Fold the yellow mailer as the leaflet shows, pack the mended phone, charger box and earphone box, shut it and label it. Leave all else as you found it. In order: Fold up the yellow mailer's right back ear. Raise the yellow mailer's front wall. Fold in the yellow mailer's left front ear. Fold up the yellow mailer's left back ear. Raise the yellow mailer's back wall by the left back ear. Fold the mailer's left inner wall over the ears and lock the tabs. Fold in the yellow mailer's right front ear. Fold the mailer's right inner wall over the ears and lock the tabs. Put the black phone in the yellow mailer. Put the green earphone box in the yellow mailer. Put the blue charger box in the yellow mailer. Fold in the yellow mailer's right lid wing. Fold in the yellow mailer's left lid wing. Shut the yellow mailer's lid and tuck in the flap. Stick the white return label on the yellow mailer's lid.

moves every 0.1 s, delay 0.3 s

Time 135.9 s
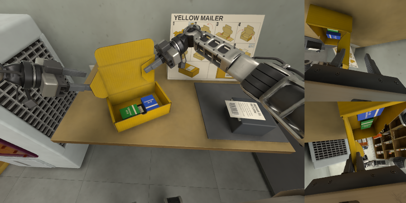C550 R492577350417542462542500409008e570556307 L446575333563557552445486582059e372526246 E494550

L531500509500508491500
L522499518500503496480
L516500518
L515502511
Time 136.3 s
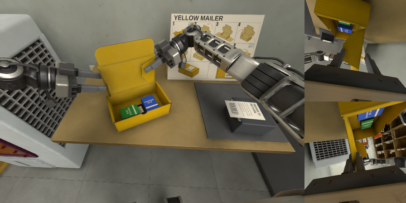C550 R492577351417542463540500408008e570556307 L459576333581545538459497591060e374533253 E494550

L511502505
hold
hold
L499500500501500500460
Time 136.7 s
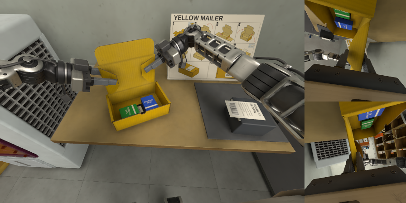C550 R492577351417542464539500408008e571556307 L466577338582543537460498592040e378535262 E494550

hold
hold
hold
L501501500500499500500
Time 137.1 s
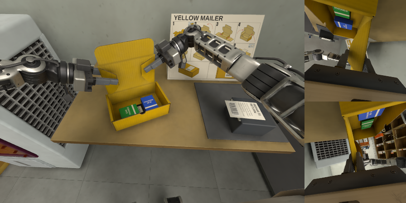C550 R492577351417542464540500408008e571556307 L467577339582543538460497591023e379535263 E494550

R499500500504504502500 L501501498504500502500
R499501496509504504500 L500502495510501504500
R498502493513504506500 L499502492514501506500
R497502492514504506500 L498503492515501506500
